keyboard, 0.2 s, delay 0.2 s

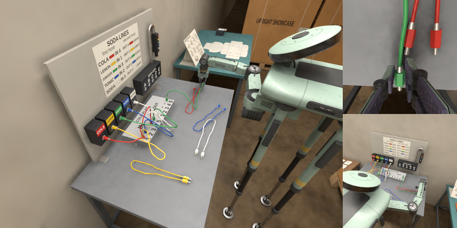R 261 872 1373, 5 99 15, -95 0 30, 17. Base. Camera 915, -1 66 75, 100 1 0

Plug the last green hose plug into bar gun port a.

> a15 r48 s14 k1 q7 x16
